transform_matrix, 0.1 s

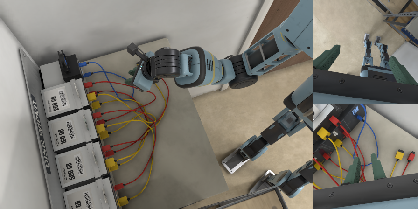R 376 -555 130, 29 -51 -81, -87 -49 0, 25. L 293 199 385, 0 0 -100, 0 -100 0, 110. Camera 599 -167 1030, -23 -27 -93, -75 66 0
right matrix: 0.396 -0.872 0.287 0.376 -0.705 -0.489 -0.513 -0.555 0.588 0.000 -0.809 0.130; gripper: 0.025
left matrix: 1.000 0.000 0.000 0.293 0.000 -1.000 -0.004 0.199 0.000 0.004 -1.000 0.385; gripper: 0.110

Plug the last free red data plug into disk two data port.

right matrix: 0.167 -0.979 0.116 0.325 -0.790 -0.204 -0.578 -0.576 0.590 0.005 -0.808 0.107
left matrix: 1.000 -0.001 0.000 0.293 -0.001 -1.000 -0.004 0.199 0.000 0.004 -1.000 0.385
